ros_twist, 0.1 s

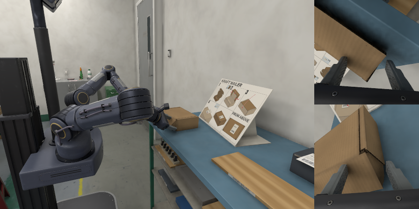R 548 -97 49, 82 30 -49, 1 -86 -52, 68. L 545 94 49, 83 -27 -49, -3 86 -52, 68. Base. Camera 159 -932 406, 33 91 -26, 94 -34 0

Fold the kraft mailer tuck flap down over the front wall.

right_twist: {linear: {x: -0.033, y: -0.026, z: 0.085}, angular: {x: 0.00, y: 0.00, z: 0.00}}
right_gripper: {position: 0.067}
left_twist: {linear: {x: -0.027, y: 0.019, z: 0.102}, angular: {x: 0.00, y: 0.00, z: 0.00}}
left_gripper: {position: 0.068}
cmd_vel: {linear: {x: 0.000, y: 0.000}, angular: {z: 0.00}}
